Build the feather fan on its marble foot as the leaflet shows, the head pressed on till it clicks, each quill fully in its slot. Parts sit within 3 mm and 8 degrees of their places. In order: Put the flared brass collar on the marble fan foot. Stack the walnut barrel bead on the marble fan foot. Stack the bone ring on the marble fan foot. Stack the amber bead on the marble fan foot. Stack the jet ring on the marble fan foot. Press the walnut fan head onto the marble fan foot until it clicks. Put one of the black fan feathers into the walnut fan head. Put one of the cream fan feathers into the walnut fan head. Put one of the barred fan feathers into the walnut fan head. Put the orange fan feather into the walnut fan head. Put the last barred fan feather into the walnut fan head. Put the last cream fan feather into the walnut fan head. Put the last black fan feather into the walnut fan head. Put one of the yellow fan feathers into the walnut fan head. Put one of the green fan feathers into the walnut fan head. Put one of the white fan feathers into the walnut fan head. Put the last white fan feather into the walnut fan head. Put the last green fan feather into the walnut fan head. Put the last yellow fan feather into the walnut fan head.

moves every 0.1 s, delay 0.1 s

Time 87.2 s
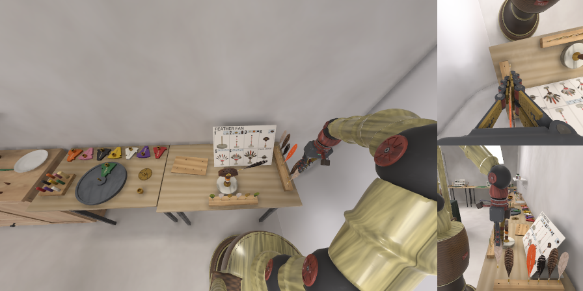C552 R606665345492599493402494519000e569538273

R475482499493517507500
R474482500493518507500
R474483499493518507500
R474483499493517507500
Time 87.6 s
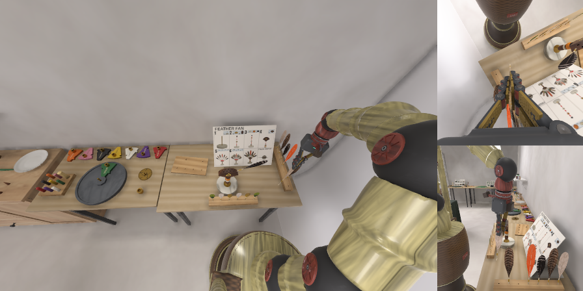C552 R596658345481597487411489543000e567537273

R474483500493517506500
R474483500493517506500
R474483500493518507500
R475483499493518507500
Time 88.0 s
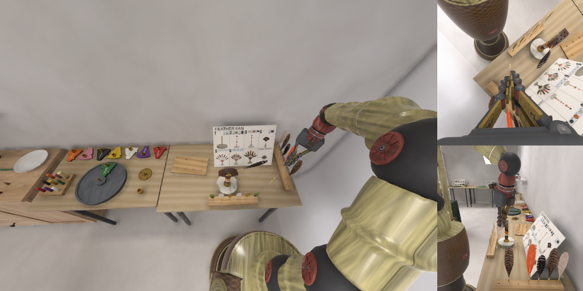C552 R585651346470594484425487565000e566536273

R475483499493517506500
R475483499493517506500
R474483499493517506500
R474483500493517506500
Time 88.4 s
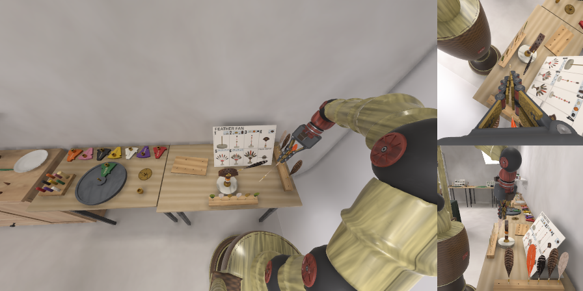C552 R574644346458589483445490583000e565535271

R475483501493518506500
R476484502493518506500
R477486503494518505500
R478490506495518505500
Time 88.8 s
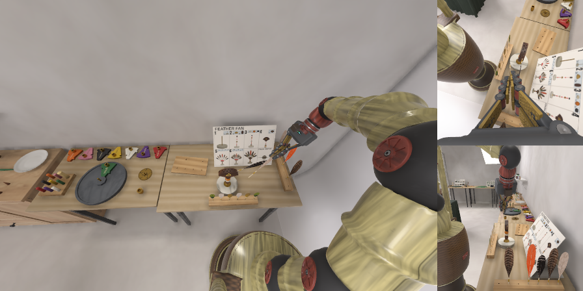C552 R564638347448584487468495595000e563534269

R479494509496518504500
R483499511497516503500
R487503511498513503500
R491506507499509502500
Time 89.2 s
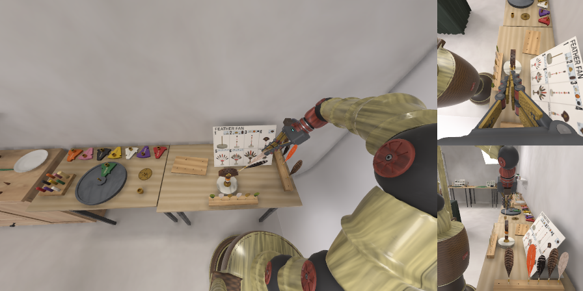C552 R557638352442581495491500600000e562534268

R493508502
R496505499
hold
hold
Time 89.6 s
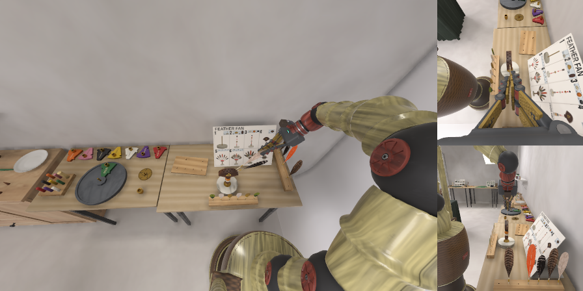C552 R555640353441581497495500600000e562534268

R501498499500501500500
hold
R500499499500500500500
hold
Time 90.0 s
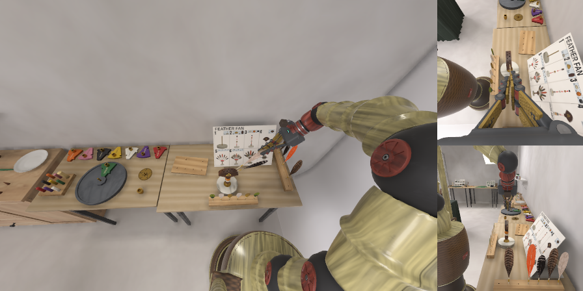C552 R555640353441581497495500600000e562534268

hold
hold
hold
hold
hold
R501498498
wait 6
R500500500
R499502500501500501500
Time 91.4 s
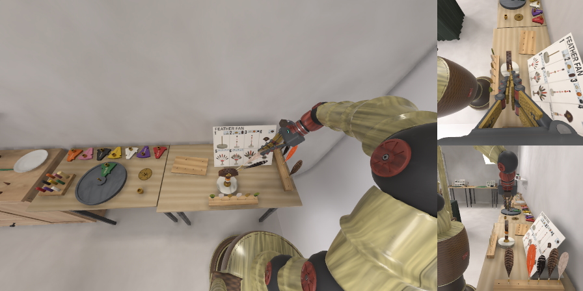C552 R555640353441581497495500600000e562534268

R498503500
R497504499
R496504498
R496503498
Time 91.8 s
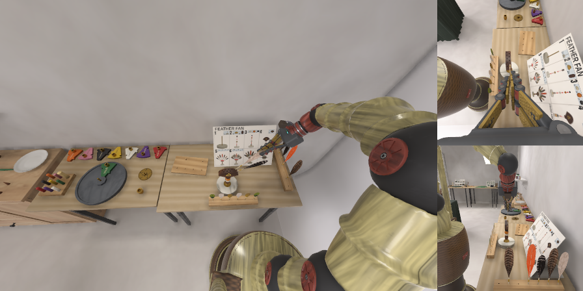C552 R553642353441581498495499600000e562535269

R498501498
hold
hold
hold
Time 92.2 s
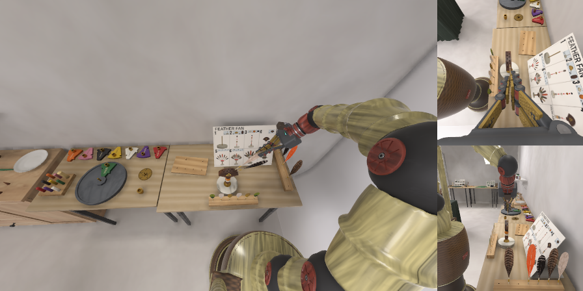C552 R553643353441581498495499600000e562535269

R497504499
R493509499
R492509499
R494506499
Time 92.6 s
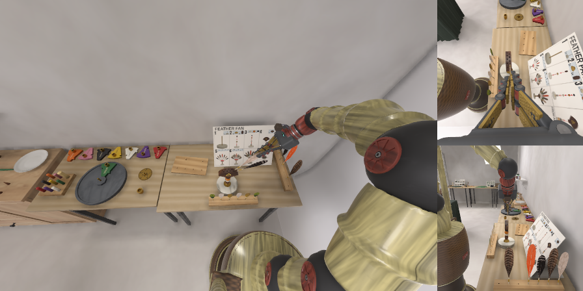C552 R550647353441581497495500600000e562535270

hold
R500500498500500500510
R501499498500500500508
hold
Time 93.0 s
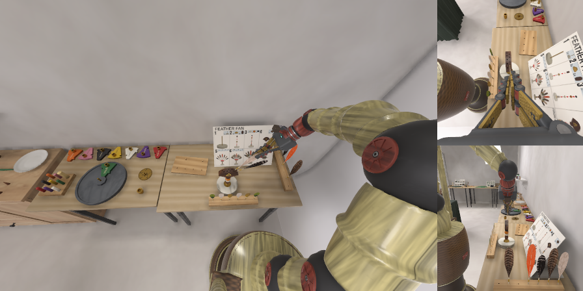C552 R550648353441581497495500600000e561535271

hold
hold
hold
hold
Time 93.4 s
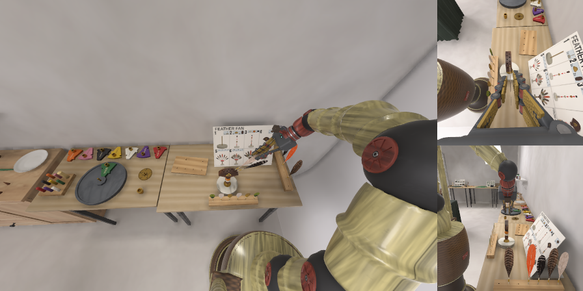C552 R550648353441581497495500600014e561535271

hold
R506491499
R512483500
R517475500
R520474499500499500508
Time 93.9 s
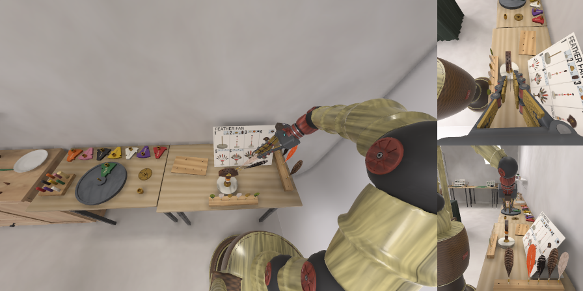C552 R554642353441581497495499600014e562534269

R519480500501496499500
R517490501502493498500
R519497502504488496500
R524500502505485495500
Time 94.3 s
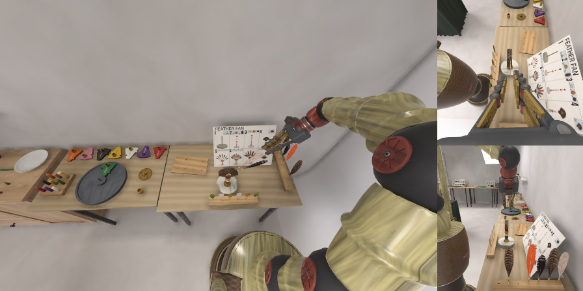C552 R561637354444583494485496599022e563534270

R526503502506483495500
R526505501506482495500
R525506501506482494500
R525507500506483493500
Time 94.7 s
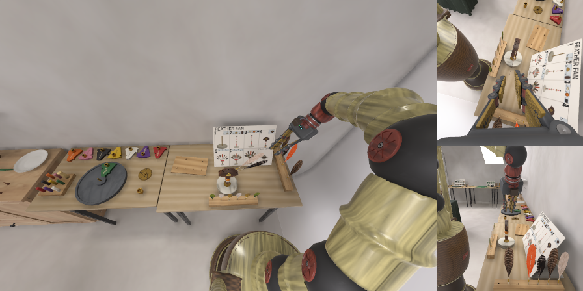C552 R572639355452587488460490591022e566536275

R524508500507483494500
R523508500507482494500
R523508500506482494500
R523509500506482493500
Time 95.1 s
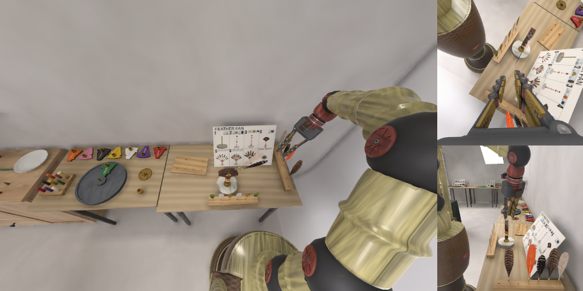C552 R582643356463592486437486577022e568538277

R523509500506483494500
R522508500506483494500
R523509500506482494500
R523509500507482493500
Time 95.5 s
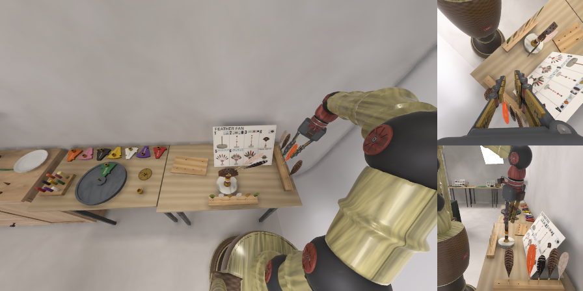C552 R592648356474596486419487557022e569539278

R523508501507483493500
R522508500507483494500
R522509500506482494500
R522510500506482494500
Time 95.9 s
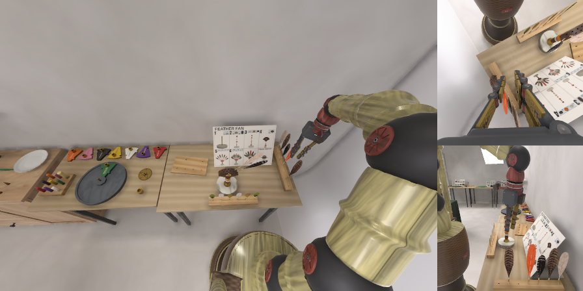C552 R602652357486598490406490533022e570539278

R522510501506482494500
R521511500506483493500
R518511500506484494500
R515511499506486495500
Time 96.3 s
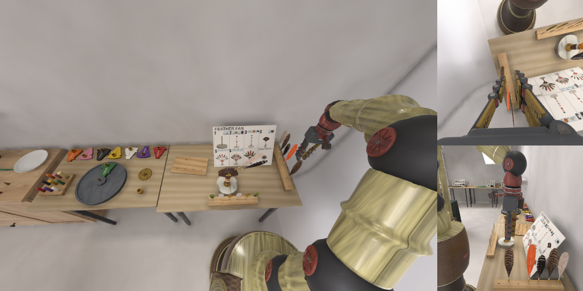C552 R611657357495600496400496508022e570539277

R511510500504490496500
R505509499502494497500
R501505499
R500501499
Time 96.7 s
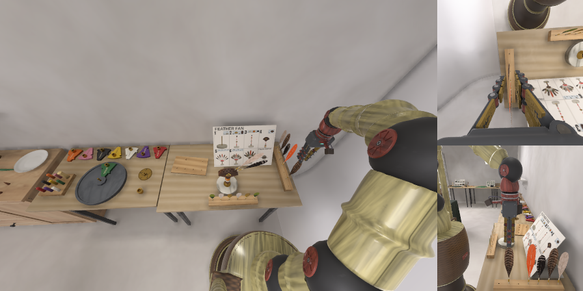C552 R614662357499600499400499497022e571540277

R500498499501500500500
R499498499
hold
hold
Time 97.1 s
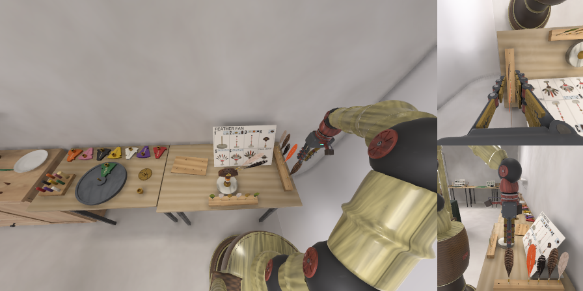C552 R614662358499600500400499497022e571540277

hold
hold
R499499499
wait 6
R500506500
R500515500
R500524499
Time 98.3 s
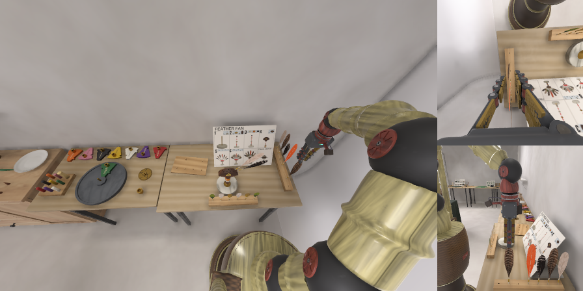C552 R614664358499600500400499497022e572541279

R500525499500500499500
R500523498
R499517499
R500508499
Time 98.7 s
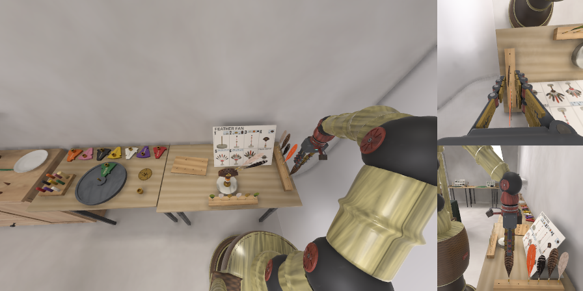C552 R614674358500600499400500497022e573544282

hold
hold
R499498499500500500478
hold
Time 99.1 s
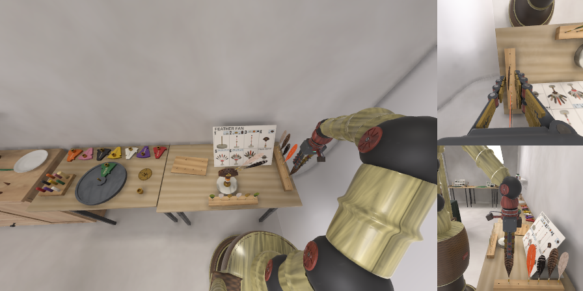C552 R614676358500600500400500497022e574544283

hold
hold
hold
hold
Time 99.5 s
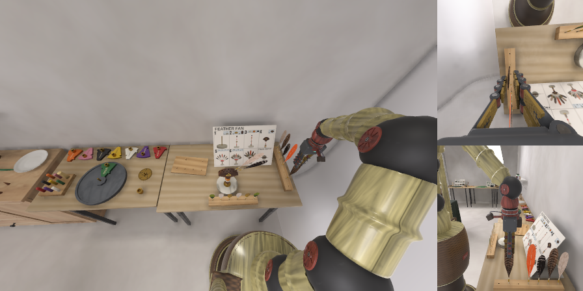C552 R614676358500600500400500497009e574544283

hold
hold
hold
hold
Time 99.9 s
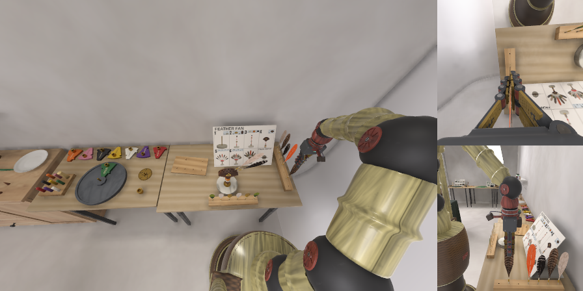C552 R614676358500600500400500497000e574544283

hold
hold
R499492499
R499484499
R500478499
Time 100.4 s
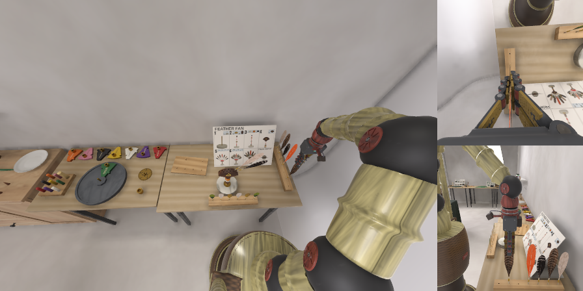C552 R614673358500600500400500497000e573543281

R498476498500501500500
R488474496498507501500
R477474493497514503500
R469474491496518503500
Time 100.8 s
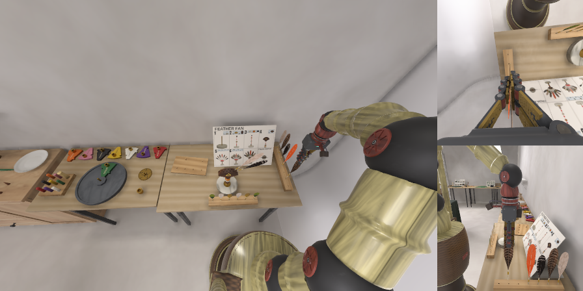C552 R609663357499600498400499507000e569540277

R465475490495519503500
R464475489494519504500
R463477489494520504500
R463477490495520504500
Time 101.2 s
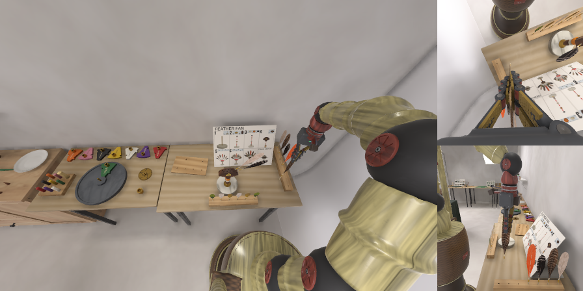C552 R595653353493599492406496535000e564536271

R463477490495519504500
R463476489495519504500
R463477489494520503500
R463476490495520503500
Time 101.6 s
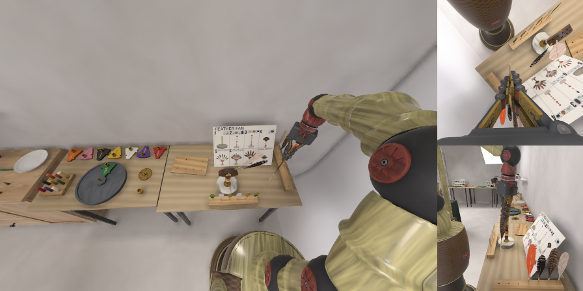C552 R579644349487598488420496560000e559533265

R463476492495520503500
R463476492495520504500
R462476493496520504500
R463475495496520504500
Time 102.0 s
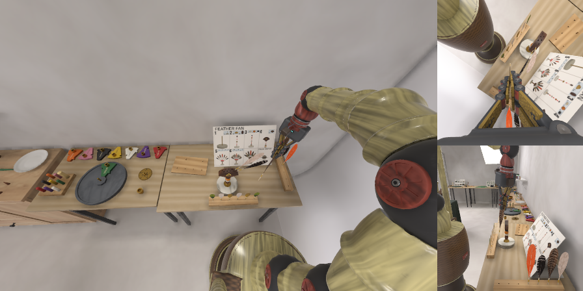C552 R563634346479597487440498580000e555531259

R464475496496520503500
R465477499497520503500
R467480502498520503500
R469483506498520503500
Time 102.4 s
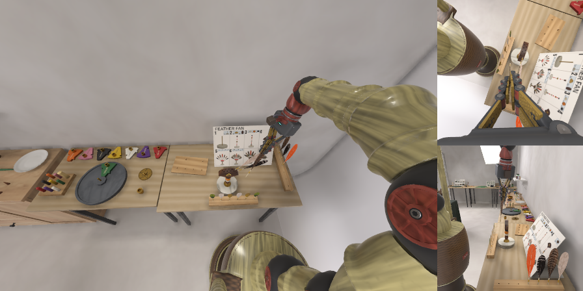C552 R548625346473596490466500594000e552529253

R473487510499520503500
R479494513500518502500
R486500513501515501500
R492506509501509500500
